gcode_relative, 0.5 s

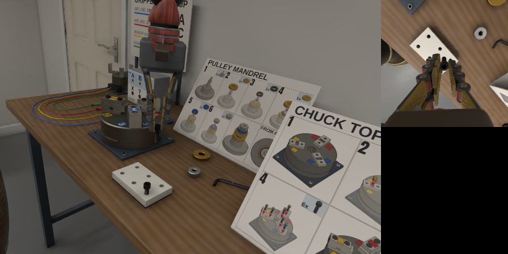R 339 -419 175, -1 0 -100, 47 -88 0, 14. Camera -149 -656 408, 87 28 -41, 35 -93 11

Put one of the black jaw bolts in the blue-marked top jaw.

G91 G1 X54.3 Y69.4 Z21.3 A0.3 B-0.5 C50.2 S0.1
